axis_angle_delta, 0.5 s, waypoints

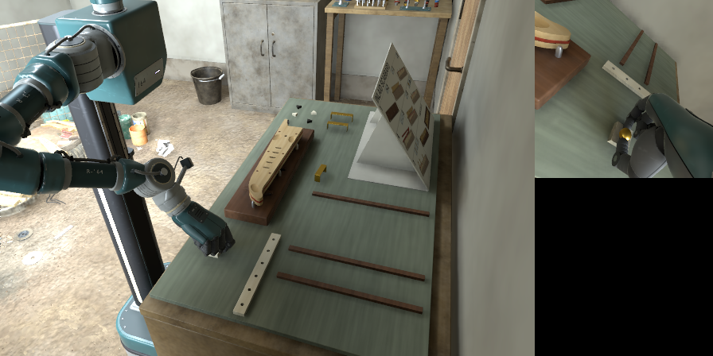R 387 -268 19, 0 1 -100, 100 -2 0, 4, tips 18 33 105, 18 61 107, 6 43 68, -9 41 61, -21 40 55. Base. Camera 747 -845 700, -29 76 -59, 94 32 -4

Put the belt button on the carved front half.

position: 0.2 0.5 2.2; rotation: -0.16 0.96 -0.21 0.1; gripper: 0.0; thumb: 0.0 0.3 -0.2; index: 0.1 -0.5 -0.1; middle: 0.0 0.1 -0.4; ring: 0.0 0.1 -0.3; little: 0.0 0.1 -0.3
base: 0.0 0.0 0.0
